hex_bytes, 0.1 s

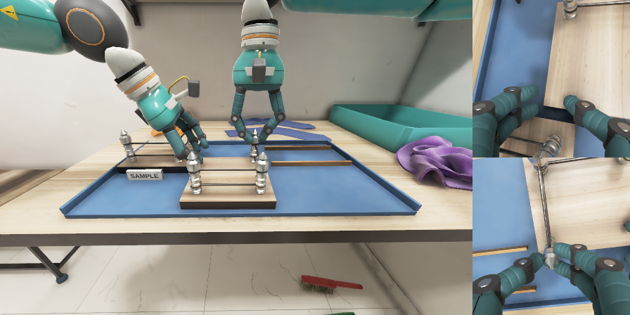R 39 111 316, 0 100 0, -100 0 6, 9, tips 0 -16 145, 12 10 147, -12 10 146. L -85 152 322, 43 87 26, 9 25 -97, 28, tips 0 23 146, 12 -22 147, -12 -22 147. Base. Head -1 28. Camera 203, 0 46 89, 100 0 0

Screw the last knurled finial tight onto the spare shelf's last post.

7FF7F67FD7FF7FE722E5C80080080080081E804800810802800800800800800800BE3800800800800800800800800800800800800800800
